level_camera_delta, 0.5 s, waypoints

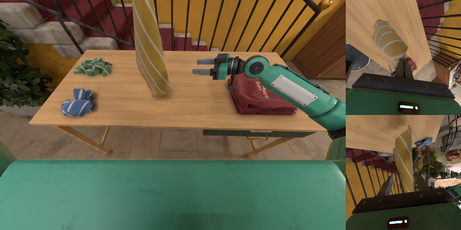R 107 308 444, -89 25 37, -38 0 -92, 61. L -106 21 527, 34 88 32, 63 -47 62, 2. Base. Head 0 57. Camera 1382, 0 84 54, 100 0 0

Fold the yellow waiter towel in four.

R500500500500500500500 L500500500500499500501 B500500500 E500500
